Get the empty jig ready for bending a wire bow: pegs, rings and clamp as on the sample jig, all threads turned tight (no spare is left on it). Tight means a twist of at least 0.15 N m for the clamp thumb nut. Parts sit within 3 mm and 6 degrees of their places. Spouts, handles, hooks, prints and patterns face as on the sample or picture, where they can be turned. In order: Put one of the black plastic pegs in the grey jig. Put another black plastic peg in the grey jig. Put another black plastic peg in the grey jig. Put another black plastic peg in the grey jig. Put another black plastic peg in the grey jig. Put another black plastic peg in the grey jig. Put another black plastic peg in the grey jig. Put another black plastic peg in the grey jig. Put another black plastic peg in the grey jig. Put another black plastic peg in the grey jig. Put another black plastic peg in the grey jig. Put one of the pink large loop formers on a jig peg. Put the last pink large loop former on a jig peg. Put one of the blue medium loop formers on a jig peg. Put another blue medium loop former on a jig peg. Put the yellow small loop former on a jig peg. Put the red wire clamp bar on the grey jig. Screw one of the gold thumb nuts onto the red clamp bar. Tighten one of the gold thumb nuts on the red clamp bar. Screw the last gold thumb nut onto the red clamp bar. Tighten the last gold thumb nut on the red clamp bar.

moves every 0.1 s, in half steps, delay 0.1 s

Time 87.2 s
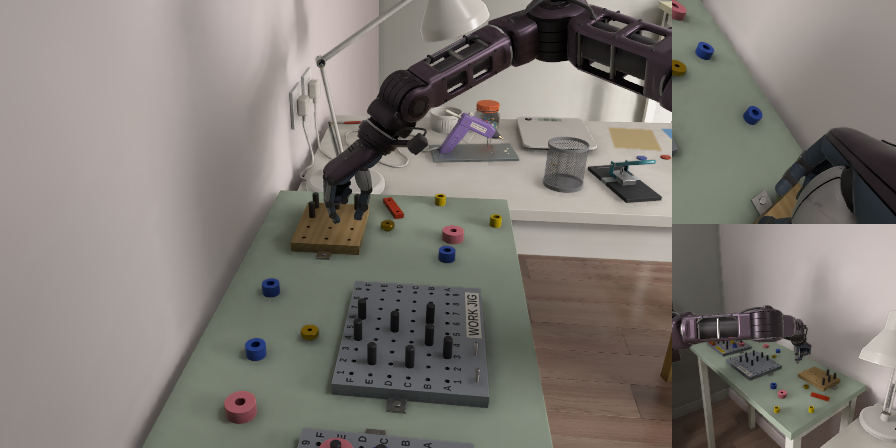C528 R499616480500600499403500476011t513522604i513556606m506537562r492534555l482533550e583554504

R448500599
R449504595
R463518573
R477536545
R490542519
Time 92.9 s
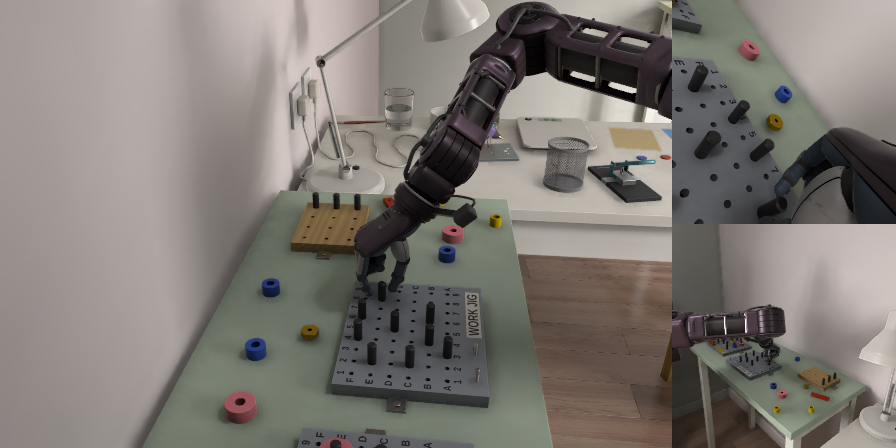C528 R513626439500600500403500476011t513522604i513556605m506536558r492534551l482534546e571555495

Rl501499503
Rr500500502
Rm500500501r500500502l500500501
Rl500500501
R502496498r500500502
R502482498
R500466500t500499500i500501500
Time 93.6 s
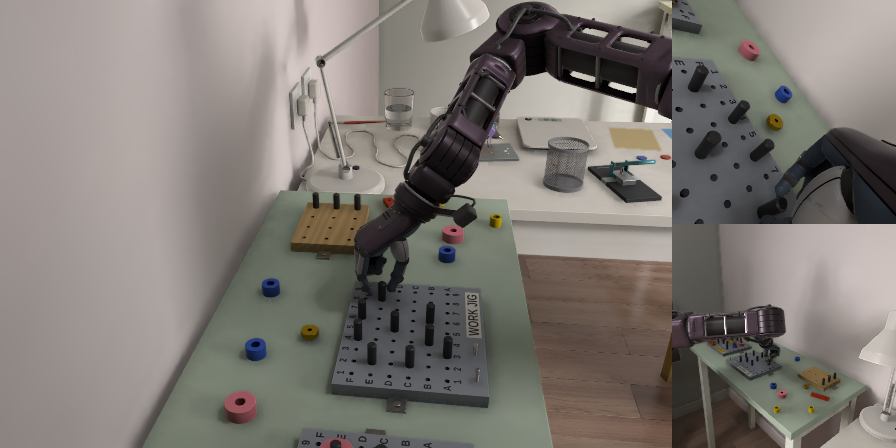C528 R513626439500600500403500476009t512524604i513555605m506536562r492534554l482532550e571554496

R499454510
R499454526e524466513
R497466559e539472525
R495482587
R491494604e557508541
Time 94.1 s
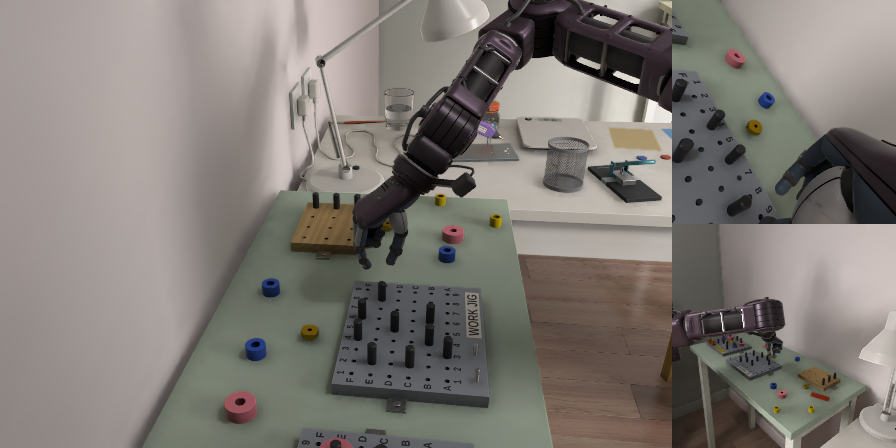C528 R512616447500600500403500476011t512523604i513556605m506536562r492534555l482532550e579548500

R491498608e557518539
R491500608e550518532
R491498608
R491498608
R491498608
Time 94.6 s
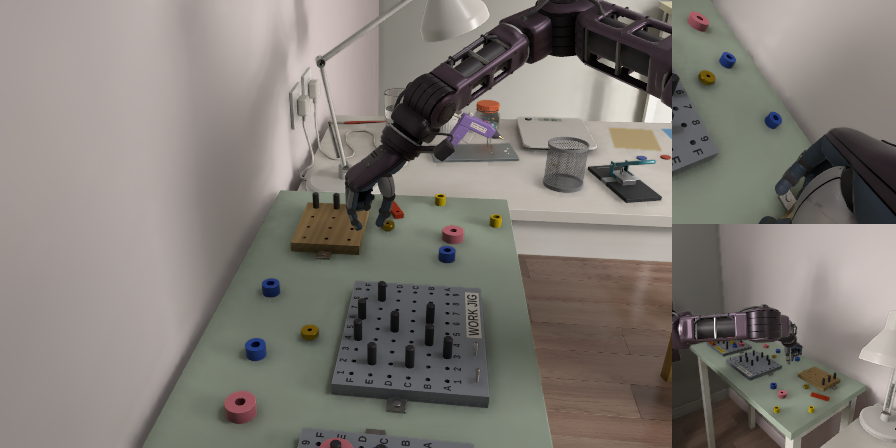C528 R510616475500600500403500476011t512523604i513556605m506536562r492534555l482532550e591552508

R491500610
R493500610
R493502606
R492506598
R495520571
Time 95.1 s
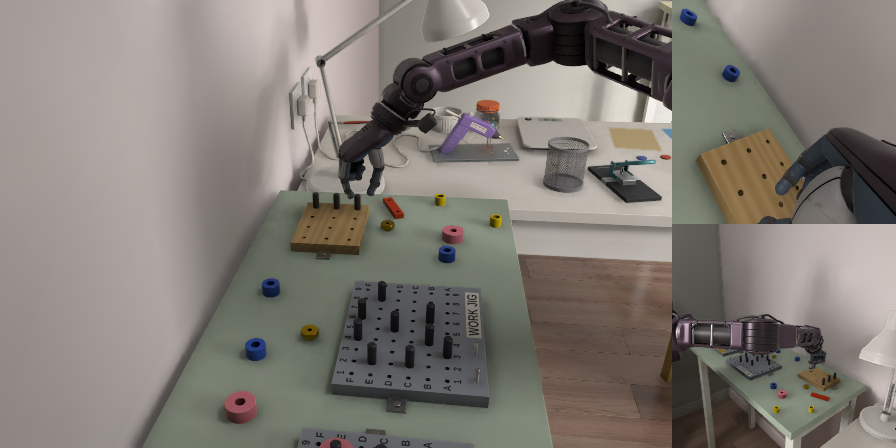C528 R508616502500600499403500476011t512523604i513556605m506536562r492534555l482532550e594558510

R497534543e487516496
R498542516
R498538502
R502524498
R502508498
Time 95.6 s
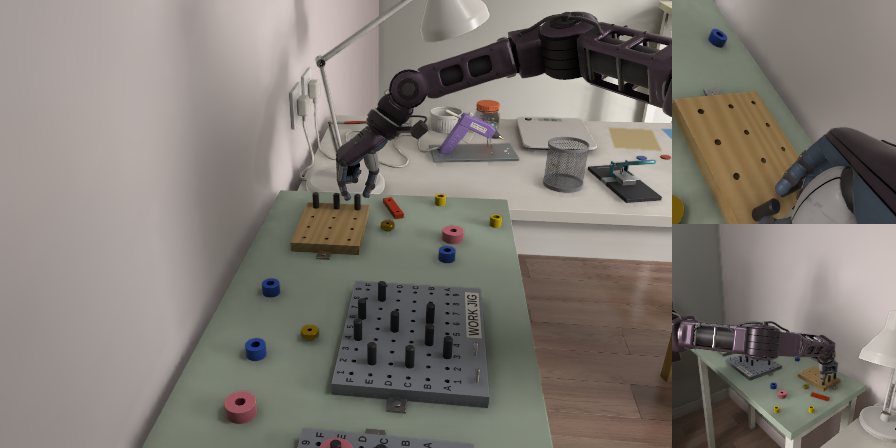C528 R507625510500600500403500476011t512523604i513556605m506536562r492534555l482532550e592562509

hold
hold
R502500498t500504500i500495500
hold
R502500498t500504500i500495500
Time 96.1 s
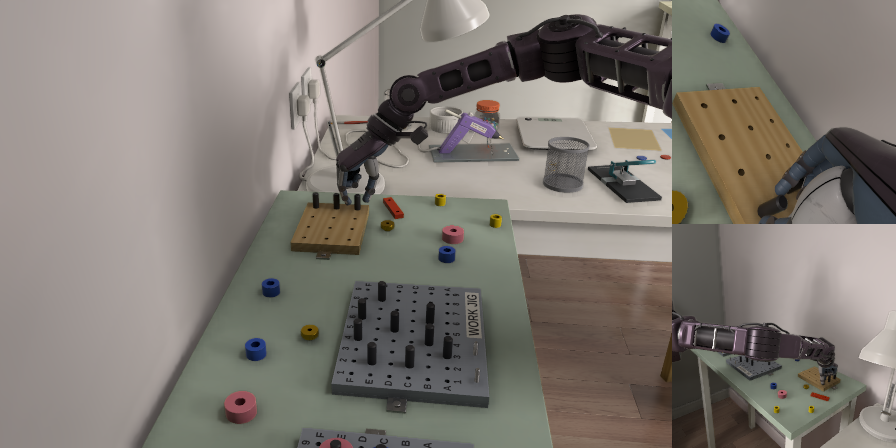C528 R507626510500600500403500476007t512525604i513553605m506536562r492534555l482532550e592562509

Rt500504500i500495500
Ri500495500
Rt500503500i500495500
Rt500501500i500497499
R502496498t501506498i501494497m500500499r500500499
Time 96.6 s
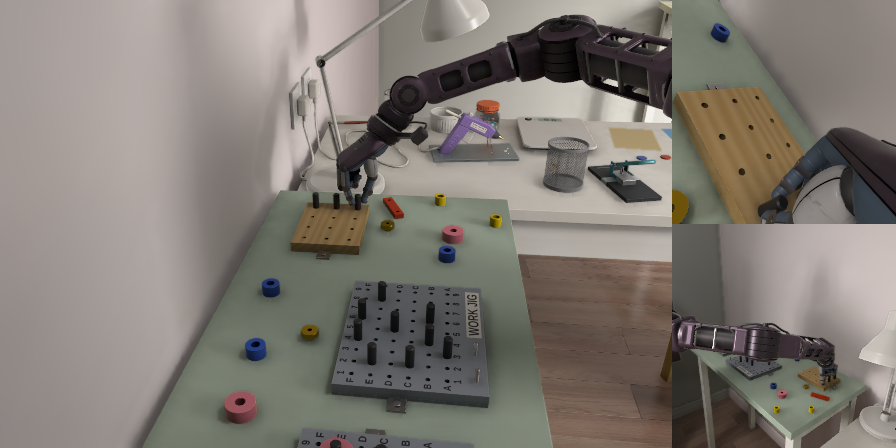C528 R507626510500600500403500476002t512528605i513549606m506536562r492534555l482532550e592562509

R502484498t501511496i502490495m500500497r500500498l501500498
R501468496t502512496i502489496
R504448487m500500497r500500498
R507436475m500500497r500500498l501500498
R513446444r500500498
